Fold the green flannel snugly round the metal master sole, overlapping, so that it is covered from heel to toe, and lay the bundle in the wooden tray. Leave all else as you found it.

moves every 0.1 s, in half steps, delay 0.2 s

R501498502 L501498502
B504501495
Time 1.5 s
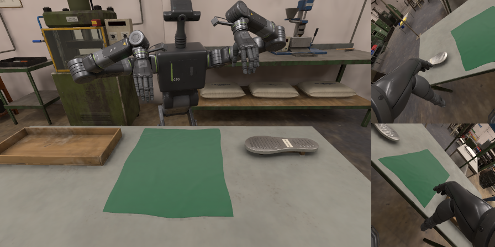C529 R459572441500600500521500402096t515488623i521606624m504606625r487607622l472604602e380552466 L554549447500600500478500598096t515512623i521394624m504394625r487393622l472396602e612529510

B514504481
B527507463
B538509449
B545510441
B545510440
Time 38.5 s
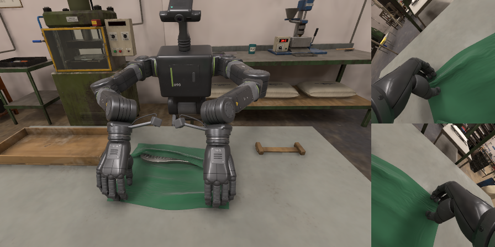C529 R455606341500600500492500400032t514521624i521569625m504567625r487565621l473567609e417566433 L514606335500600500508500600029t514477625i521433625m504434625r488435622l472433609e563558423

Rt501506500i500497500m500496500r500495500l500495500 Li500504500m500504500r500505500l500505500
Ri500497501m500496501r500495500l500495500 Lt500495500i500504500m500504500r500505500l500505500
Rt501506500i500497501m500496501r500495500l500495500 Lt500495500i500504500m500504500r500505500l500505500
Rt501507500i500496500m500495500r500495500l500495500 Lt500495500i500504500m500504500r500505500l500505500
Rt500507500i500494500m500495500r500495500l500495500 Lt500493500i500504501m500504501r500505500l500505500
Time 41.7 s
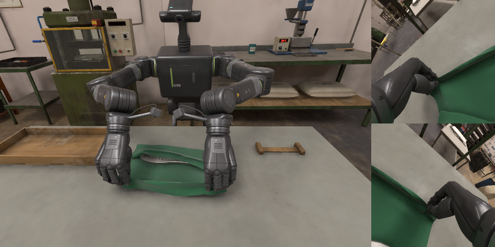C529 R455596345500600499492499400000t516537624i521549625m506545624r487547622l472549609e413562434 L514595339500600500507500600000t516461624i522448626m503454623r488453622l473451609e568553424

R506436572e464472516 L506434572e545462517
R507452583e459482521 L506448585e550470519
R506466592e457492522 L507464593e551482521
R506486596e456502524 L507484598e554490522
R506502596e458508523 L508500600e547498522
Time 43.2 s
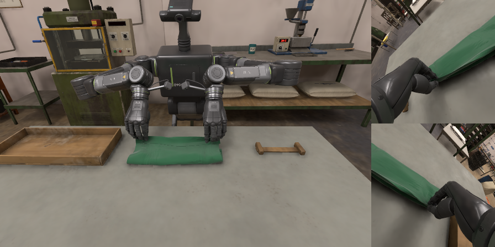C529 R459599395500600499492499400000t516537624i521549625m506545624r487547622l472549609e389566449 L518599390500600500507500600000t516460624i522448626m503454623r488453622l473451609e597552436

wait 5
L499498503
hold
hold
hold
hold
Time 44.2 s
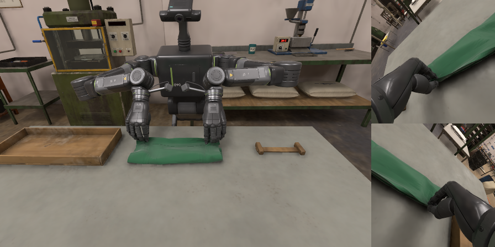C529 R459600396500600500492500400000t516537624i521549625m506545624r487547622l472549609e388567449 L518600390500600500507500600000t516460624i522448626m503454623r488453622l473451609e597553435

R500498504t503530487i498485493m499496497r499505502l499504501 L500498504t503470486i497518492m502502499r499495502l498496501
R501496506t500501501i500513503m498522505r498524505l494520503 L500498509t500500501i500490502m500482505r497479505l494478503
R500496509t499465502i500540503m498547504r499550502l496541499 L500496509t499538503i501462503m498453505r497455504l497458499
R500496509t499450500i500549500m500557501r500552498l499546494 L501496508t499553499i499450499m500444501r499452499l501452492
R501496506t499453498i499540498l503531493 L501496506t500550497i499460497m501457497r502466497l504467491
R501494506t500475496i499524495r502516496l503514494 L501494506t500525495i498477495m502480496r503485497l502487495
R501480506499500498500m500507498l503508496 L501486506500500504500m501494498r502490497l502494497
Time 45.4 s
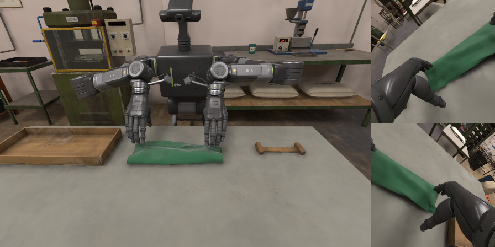C529 R461591396504600499492499400096t515488623i521606624m504606625r487606622l472603603e389563448 L518593392489599501508500600096t515513623i521394624m504394625r487393622l472397603e601552439

R553484472498502486500 L495476478503502527500
R554496469498502486500 L490484474502500528500e513508509
R554498469497502488500 L489492470501500526500e510514507
R555498471497502488500 L488500468501502526500
R555502471498502490500 L488510468503502525500
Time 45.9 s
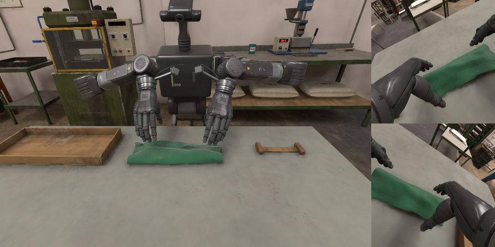C529 R475587388515599497490498401096t515487623i521606624m504606625r487606622l472605602e398563441 L515588386466594503509500600096t515513623i521394624m504394625r487393622l472398604e606555442

R553510472 L489516470503502525500
R541516479 L490520478500500520500
R526522488497500499500 L495520489499500513500
R509514496 L497512499501500506500
hold
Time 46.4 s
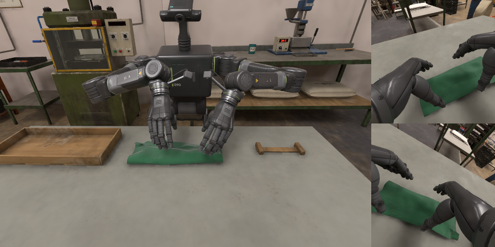C529 R487590382520598496489498401096t515487623i521606624m504606625r487606622l472605602e408565437 L512592379450586505511500599096t515513623i521394624m504394625r487393622l472398603e606562442

hold
hold
R499498503
L498498501
hold
R497496503
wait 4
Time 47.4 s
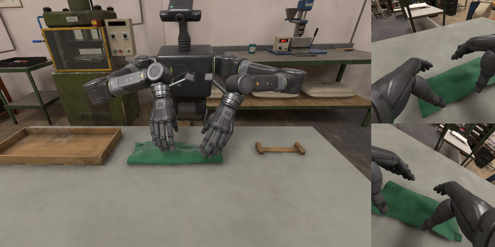C529 R487591382520598495489497401096t515487623i521606624m504606625r487606622l472605602e408566437 L512592379449586506511500599096t515513623i521394624m504394625r487393622l472397603e607562443

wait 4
Lm500502500
Li498500500m500519499r500511501l500501501
Li496500499m500544485r501543494l502523506
Li495500499m502556462r502561471l506553496
Lm502543456r502553447l507562469
Lm502519467r502526451l504540452
hold
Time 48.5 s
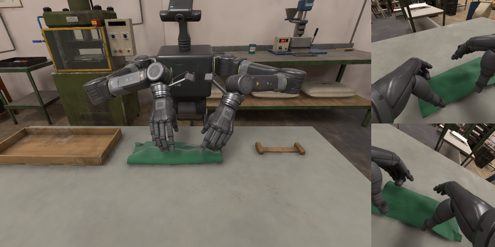C529 R487591382520598495489497401096t515487623i521606624m504606625r487606622l472605602e408566437 L512592379449586506511500599073t515513623i516398625m505452592r489454595l477448600e607562443

Lm500501494
Lm500500496l501500497
Ll501500498
hold
hold
Ll500499499
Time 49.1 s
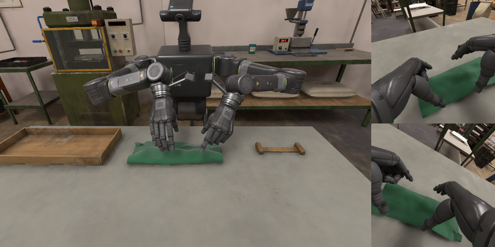C529 R487591382520598495489497401096t515487623i521606624m504606625r487606622l472605602e408566437 L512592379449586506511500599070t515513623i516398625m506456575r490460566l479461560e607562443

hold
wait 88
R487498499496500500500 L496496495493498499500
R470498496490500502500 L491494489484498498500
R455498492482498504500e457502522 L487496486477498497500
R448498491474496505500e449504527 L487498486475496498500
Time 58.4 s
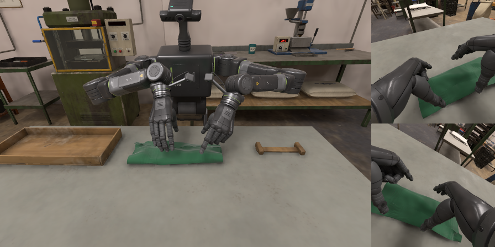C529 R485591382520598493489495401096t515487623i521606624m504606625r487606622l472605602e406566438 L512592378449586503510503599071t515513623i516397625m506456575r490460566l478461559e606563442

R444502492472496506500e445510534 L489504490475496498500
R445508494472498506500 L490512493475496498500
R460520494480498505500 L494516496479496498500
R477530497490498502500 L496520500484498498500
R491528500 L498518501
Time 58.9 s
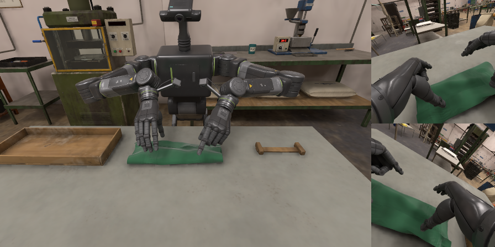C529 R472592378515595472492473404096t515487623i521606624m504606625r487606622l472605602e393569446 L509594374451585483508524597071t515513623i516396624m506456575r490460566l478461559e605567442

R496520502 L501514502496500500500
R499510503 L502508504
hold
L499498503
hold
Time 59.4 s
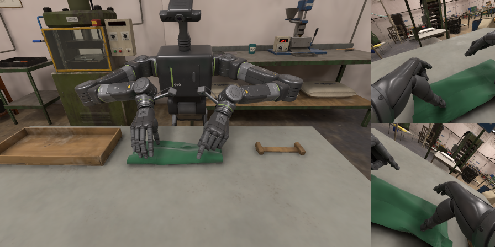C529 R470598378515594470493471405096t515487623i521606624m504606625r487606622l472605602e392572447 L509598374451584478507530595071t515513623i516396624m506456575r490460566l478461559e606570443

hold
hold
hold
Lt500499500
Rt499500500
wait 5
Lt500500499
Lt500498500
hold
Lt500500501
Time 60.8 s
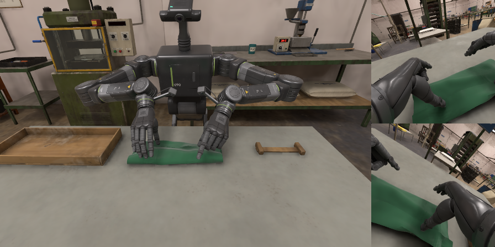C529 R470598378515594470493471405096t515488623i521606624m504606625r487606622l472605602e392572447 L509598374451585478507529595071t515512622i516396624m506456575r490460566l478461559e606570443

hold
Lt500501500
hold
hold
Rt500501500
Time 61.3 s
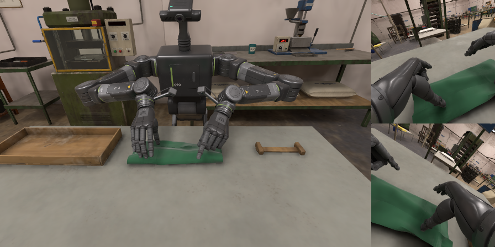C529 R470598378515594470493471405096t515488623i521606624m504606625r487606622l472605602e392572447 L509598374451585478507529595071t515512623i516396624m506456575r490460566l478461559e606570443

hold
hold
hold
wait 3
R499498507t500499500 L501500506e502494499
R500500515 L500502511
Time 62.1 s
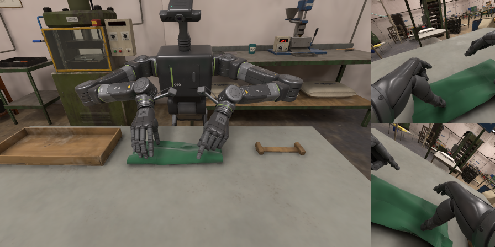C529 R470598378515594470493471405096t515488623i521606624m504606625r487606622l472605602e392572447 L509598374451585478507529595071t515512623i516396624m506456575r490460566l478461559e606570443

R501500522t500500499 L499506513
R502500523 L500512515
R501506522 L502516514
R502512519t500499500 L502518514
R500518515e497504503 L501514522
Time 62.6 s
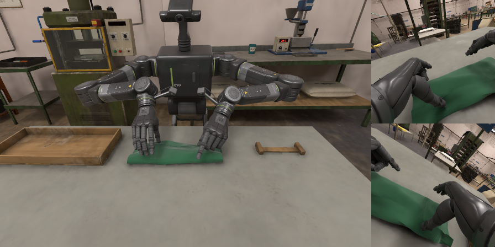C529 R470598382515594470493471405096t515489622i521606624m504606625r487606622l472605602e391573448 L509600377451584478507529595071t516512623i516396624m506456575r490460566l478461559e607571444

R500518515 L500508529
R500512520 L502502534t499501500
R502508528 L501502537t498503499
R502502530 L501502537
R502498530t500499500 L501500537
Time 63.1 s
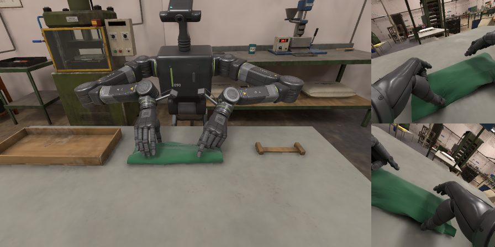C529 R470602387515594470493471405096t515488623i521606624m504606625r487606622l472605602e390575449 L510602383451584478507529595069t517510623i516396624m506456575r490460566l478461559e609573446

R502490528 L501492532t497504498
R502480523 L503484525500500500500t497503498
R503468512504500498500 L501472513505500502500t499501499
R508462499508500499500 L500468500512502501500t501499501e499468494
R526464480516500497500 L499468483521502502500
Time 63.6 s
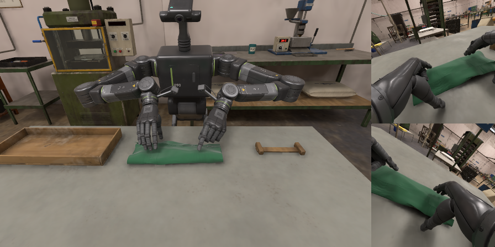C529 R471599393515594471493472404096t515487623i521606624m504606625r487606622l472605602e389574450 L510600390451585479507528596072t514513621i516396624m506456575r490460566l478461559e611572448

R543470465524500496500 L500472471525502502500
R555482457528500494500e565476453 L501482462528502503500
R557490457526502495500e566480457 L501492458528502503500
R547496463520502495500e555488466 L501496462522500501500
R534496474512500497500 L499498470514500502500
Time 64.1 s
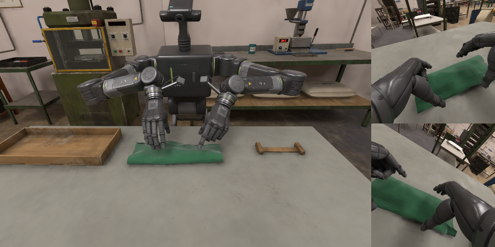C529 R482594385519598490492492401096t515487623i521606624m504606625r487606622l472605602e402568440 L510595383449586498508507599071t515512623i516396624m506456575r490460566l478461559e608564444

R517496488 L498498486507500501500
L498496496
hold
L499498503
R498500501
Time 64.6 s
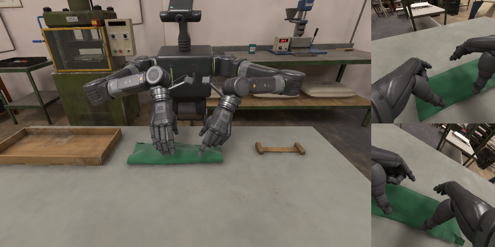C529 R487593381520598496492497400096t515487623i521606624m504606625r487606622l472605602e407567437 L510595379448586504508500600071t515512623i516396624m506456575r490460566l478461559e605564441

hold
hold
R500498500
hold
R498498501
hold
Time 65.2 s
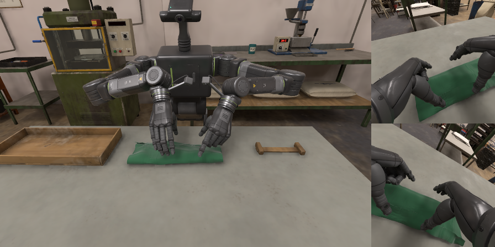C529 R487594381520598495492497400096t515487623i521606624m504606625r487606622l472605602e407567437 L510595379449586504508500600071t515512623i516396624m506456575r490460566l478461559e605564442

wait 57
R500510504 L495510504t500497501i499502500
R501524506 L492522506
R501534506 L490534507t500497501
R500534504 L494534505
R498530505 L495530504
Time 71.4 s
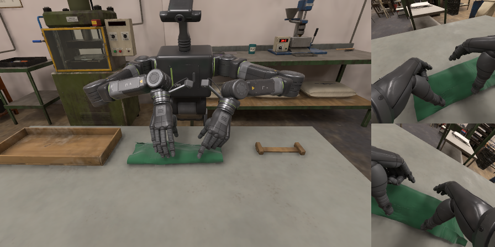C529 R487598381520598496492497400096t515487623i521606624m504606625r487606622l472605602e407569437 L509599380449586504508500600066t515509624i515402626m506456575r490460566l478461559e605566441

R500526504 L499524503i500496499
R499520503 L499522503
R498518501 L499520503e498504501
R498512501
Lr501499500
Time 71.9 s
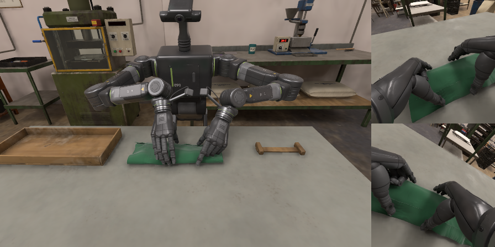C529 R487605382520598496492497400096t515487623i521606624m504606625r487606622l472605602e406573438 L509606380448586504508500600067t515509624i515398625m506456575r490460566l478461559e605569442

L498504501
hold
L501504502m501500499
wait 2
R501496502
hold
Lt499499500r499500500
Lm499501500
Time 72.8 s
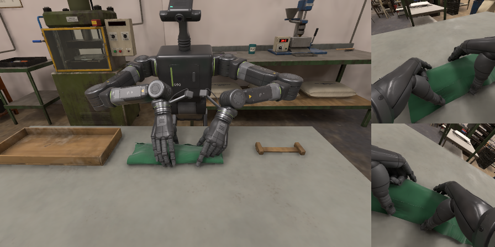C529 R487606382520598495492497400096t515487623i521606624m504607625r488607622l472605602e406574438 L509606380449586504508501600066t515509624i515398625m507456574r490460566l478461559e605569442

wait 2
R499496503 Lt499493501i500505500
Lm500499500
Li500505500
Lt499495500i500505500
Li500506500
Lt499496500i500506500
Lt499495500i500506500
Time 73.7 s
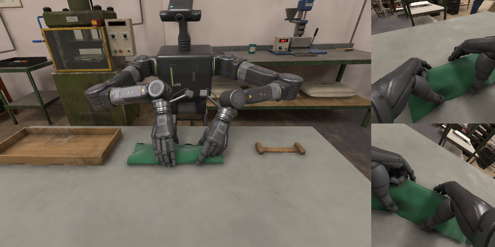C529 R487605382520598495492497400096t515487623i521606624m504607625r488607622l472605602e406573438 L509606380449586504508500600056t516502624i515406625m506456574r490460566l478461559e605568442

Lt499494500i500507500
L499502503i500502500
Lt498494500
Lt498494500i500502501
Lt498494500
Lt499494500
Lt499494500i500501500
Lt499494500
Lt499494500
Lt499494500
Lt499494500
Lt499494500
Lt499493500
hold
Lt499498501i501503501
Lt499483500i501517501m500500499r501500499l501500499
Lt500469496i502532498m500500497r501500497l501500497
Lt501457491i503543494
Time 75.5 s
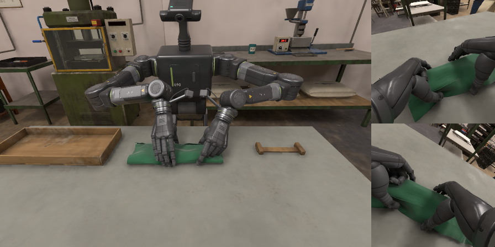C529 R487605382520598495492497400096t515487623i521606624m504607625r488607622l472605602e406573438 L509606380449586504508500600048t516494624i515406625m506456574r490460566l478461559e605568442

Lt501459491m500500497r500500497
Li504541494m501500497r500500497l500500498
Lm501500497l501500498
L499502503t501458490i504543493m500500497r500500497l501499498
L499496503m500500497r500500497l500499498
L499488503t501458489m500500497l500500498
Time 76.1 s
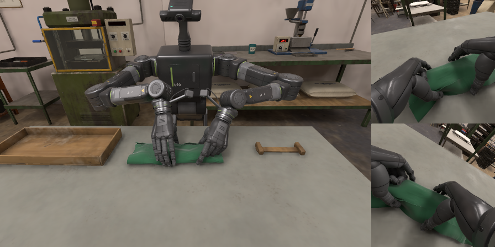C529 R487605382520598495492497400096t515487623i521606624m504607625r488607622l472605602e406573438 L509606380449586504508500600045t517492625i515408625m507456568r490460561l479461555e605568442

R499498503 L499478503m500500497r500499497l500500498
R501498506 L499470503m500500497l500499498
L501468502t503457489i506544492
R499498507 L499476503t503457489m500499498r499499499
L500482500l500499499
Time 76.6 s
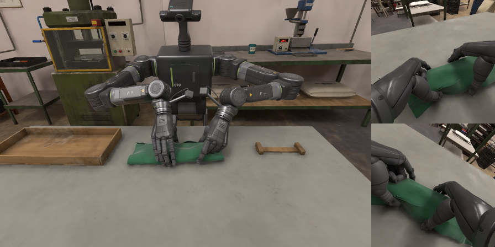C529 R487605382520598495492497400096t515487623i521606624m504607625r488607622l472605602e406573439 L509603380449586504508500600045t515492625i512409625m506456564r491459557l479459552e605567442

Lt503456489r499499499
Lr500498499
Ri500498501 L499494503
Li504544491
hold
Ri500498501
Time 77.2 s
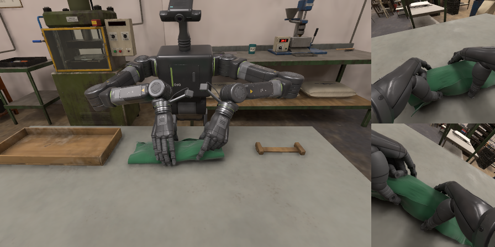C529 R487605382520598495492497400096t515487623i521607624m504607625r488607622l472605602e406573439 L509601380449586504508500600045t514492625i513409625m506455563r490457556l478458551e605566441

hold
Rt500507502i500497501m500498500r500499500l500499501
Rt500510502i500494502m500495500r500495500l501496502 Lt504455488
hold
Ri499500500m500495500r500496500
R499500503t499505500m500495500r500496500
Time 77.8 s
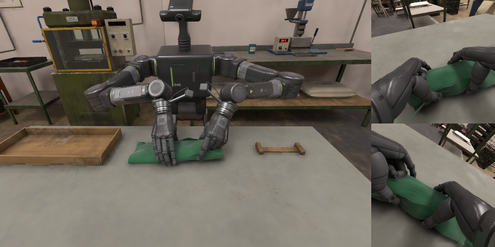C529 R487605382520598495492497400094t516494624i522605625m504603625r488602622l472602604e406573439 L509601380449586505508500600045t513492624i512410625m506455563r490457556l478458551e605566441

Rm500495500r500495500
Rt499505500m500495500l500503499
Rt499500500m500495500r500495500
Rm500494500r500494500
Rt499514502i500494502m500496501r500497500l500499501
Rt500531501i500486504m500493501l499498501
Rt501546496i500479504m500488500r500493501
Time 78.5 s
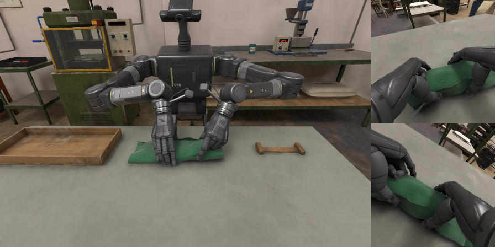C529 R487605382520598495492497400092t516495624i521605624m504599625r488599621l473603603e406574439 L509601380449586505509500600046t513493624i512410625m506455563r490457556l478458551e605566441

Rt501544496l499500500
Rt501543495i499479504r500492501l500501500
Rt501544495i499478504m500485500
Rt501544494m500484500r500492502
Rl500498501
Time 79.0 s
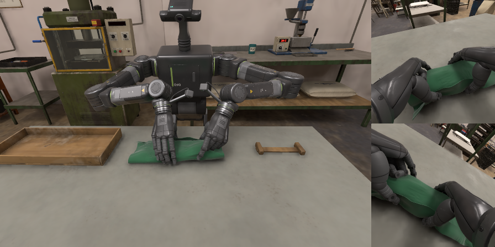C529 R487605382520598495492497400087t516500624i521603625m504601625r487601621l472603603e406574439 L509601380449586505508500600045t513493624i512410625m506455563r490457556l478458551e605566441

Rl500497501 Li507544492
Rr501493501
Ri500478504r501494501l500497502
R501498502502500499500l500496502 Li504545491
hold
Rl499498501 Lt504456489i504544492
